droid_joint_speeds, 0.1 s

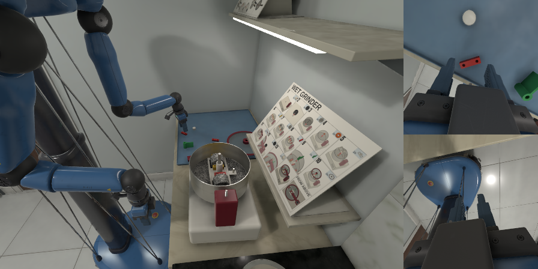R joints 0 -36 116 0 -80 0, 204 -216 74, -1 0 -100, 0 -100 0, 26. L joints 39 -7 92 2 -78 -18, 347 419 58, 13 5 -99, 36 -93 0, 56. Torso joints 822. Base. Camera 409 -620 758, 4 80 -59, 100 -8 -4

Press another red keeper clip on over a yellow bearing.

[0.00, 0.00, 0.00, 0.00, 0.00, 0.00, 0.73, -0.11, -0.11, 0.11, -0.20, 0.19, 1.32, 0.41, 0.000, 0.000, 0.000, 0.00]
